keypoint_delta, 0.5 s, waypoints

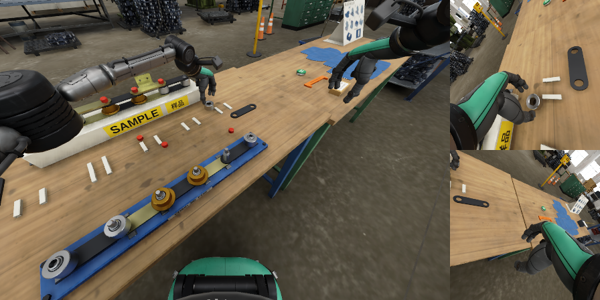R 316 212 384, 0 100 1, -1 -1 100, 53, tips 15 12 124, 24 81 125, 6 81 125, -10 40 66, -21 39 60. L -70 335 560, 1 100 0, -35 0 -94, 53, tips 15 -13 124, 24 -81 125, 7 -81 125, -10 -40 66, -21 -40 59. Base. Head 0 40. Camera 389, 0 77 64, 100 0 0

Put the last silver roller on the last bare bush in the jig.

R500500500500500504500500495t500500500i500499500m500500500r500500500l500500500 L504534499500500503497501495t500500500i500500500m500500500r500500500l499500500
